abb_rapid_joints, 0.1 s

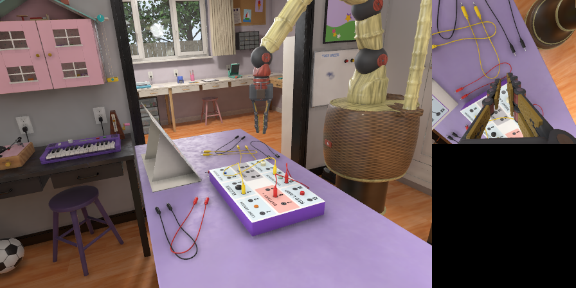R joints -13 14 31 95 2 38 -62, 569 128 165, 2 3 -100, -96 30 -1, 14. Torso joints 262. Base. Camera 847 1168 490, -8 -94 -34, -99 11 -6
MoveAbsJ [-12.6,14.5,31.1,94.8,2.2,37.8,-61.9], vmax, fine, tool0;
g_MoveTo 13.6;
Set_torso [262.0];
Set_base [0.0,0.0,0.0];

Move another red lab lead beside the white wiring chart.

MoveAbsJ [-15.1,13.6,32.0,96.2,1.0,37.2,-77.5], vmax, fine, tool0;
Set_base [0.1,-0.2,0.0];
